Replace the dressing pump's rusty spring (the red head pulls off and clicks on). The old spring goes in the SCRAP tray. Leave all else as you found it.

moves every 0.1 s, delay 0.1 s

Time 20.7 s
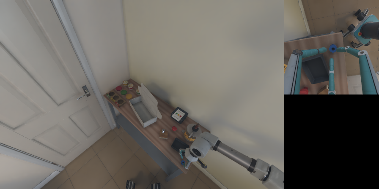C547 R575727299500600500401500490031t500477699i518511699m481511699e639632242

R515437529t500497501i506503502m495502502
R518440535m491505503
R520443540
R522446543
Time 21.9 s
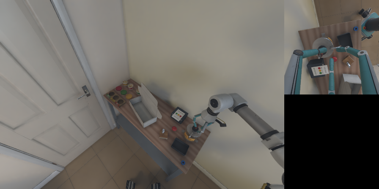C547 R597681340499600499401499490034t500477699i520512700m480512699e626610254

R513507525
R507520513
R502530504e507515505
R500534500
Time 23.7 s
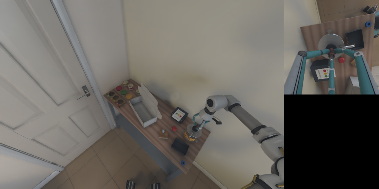C547 R602695348500600500401500490016t500486700i512507700m487508700e624613262

Rt500507498m509496497
hold
hold
R499488499m508495497
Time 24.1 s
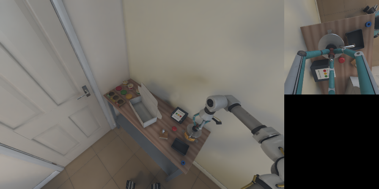C547 R602695348500600500401500490014t500487699i511506699m488507699e624613262

R499477499
R498464499
R498457498
R498453498e495490498
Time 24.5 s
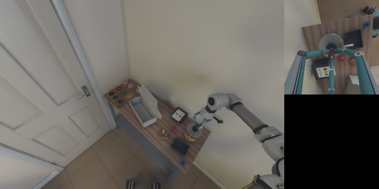C547 R602690348500600500401500490014t500487699i511506699m488507699e624611262

R497452497500501500500
R489452489500503500500
R478454480500506500500
R464469467500510500500
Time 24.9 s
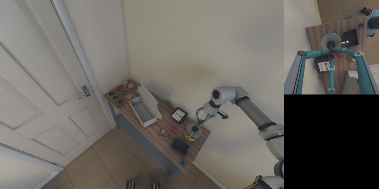C547 R601676348500600500400500491014t500487699i511506699m488507699e621607260

R455489459500513500500
R453515458500514500500
R457537461500513500500e512510484
R465554468499510500500e514517492
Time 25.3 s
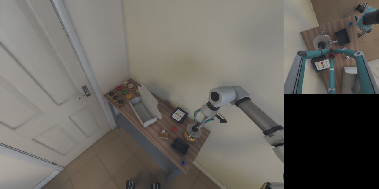C547 R590670337500600500400500503014t500487699i511506699m488507699e622603254

R473564475499508501500
R480570481499506501500
R484572486500504501500
R488574489500503500500e510523513
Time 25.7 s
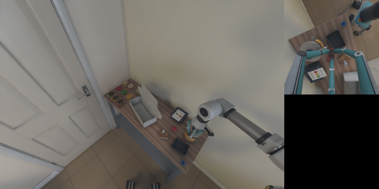C547 R581689329500600500401500513014t500487699i511506699m488507699e625607252

R491575492
R494575494i493496498m508494497
R496571496
R497561497
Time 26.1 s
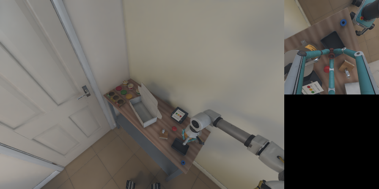C547 R578713326500600499401501516014t500487699i511506699m488507699e627613258

R498549498
R499534498
R499522498
R499512498
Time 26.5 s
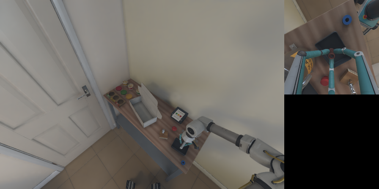C547 R577730326500600499401500516014t500487699i511506699m488507699e626617264

hold
hold
hold
Rt500504499i495497498m506496498
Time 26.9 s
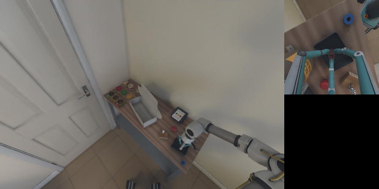C547 R577734326500600500401500516014t500486699i511506699m488507699e626618265

Rt500501499i498499499m502499499
Rt500499500i501500500m499500500
Rt500499500i501501500m499501500
Rt500498500i502501500m498501500
Rt500498500i502501500m498501500
Rt500495500i506504500m495503500
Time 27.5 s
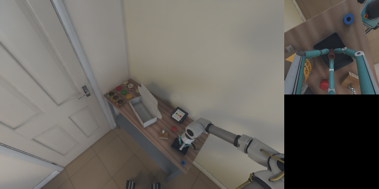C547 R577734325500600500401500516018t500484699i513507699m486508699e626618265

Rt500494500i506504500m495503500
Ri505503500
hold
Rt500499501m499501500
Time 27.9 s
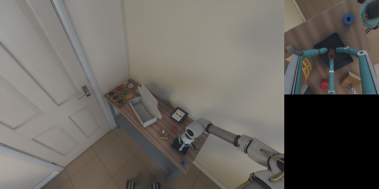C547 R577734325500600500401500516031t500478699i519511699m481511699e626618265

hold
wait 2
R499488499e505503493
R499475500
R498457500
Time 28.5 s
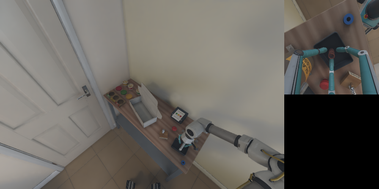C547 R577732325500600500401500516034t500477700i520512699m480512699e626618264

R497443500
R494433502500499500500
R490429505500497500500e495482485
R483430512500495500500e489479496
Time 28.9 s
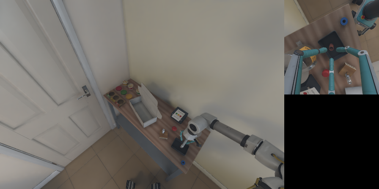C547 R576715326500600500401500515034t500477700i520512699m480512699e627614259

R475436519500491500500e481477509
R464451529500487500500e472476526
R454471536500484500500e466480541
R448495541500482500500e464490552
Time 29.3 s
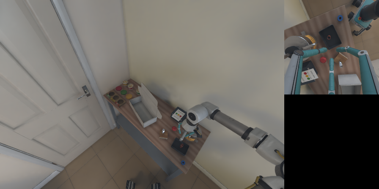C547 R569697333500600500400500505034t500477700i520512699m480512699e621606261

R447515542500482500500e468507559
R449531540500482500500e471518559
R453541537500483501500e476529557
R460546531501486501500e481534550
